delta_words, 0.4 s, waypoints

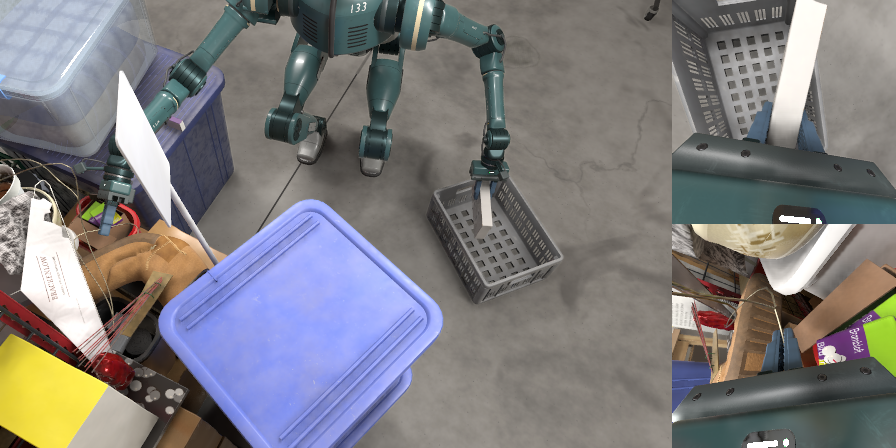R -543 1106 618, -21 44 -87, -58 66 48, 4. L 497 1428 937, -2 93 -36, -100 -1 4, 33. Camera 1703, 1 87 50, 100 -1 0

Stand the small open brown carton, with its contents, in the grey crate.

R right 3 up 7 away 1 tipaway 2 cw 2 tipright 2 open 2 L up 1 tipaway 0 close 5
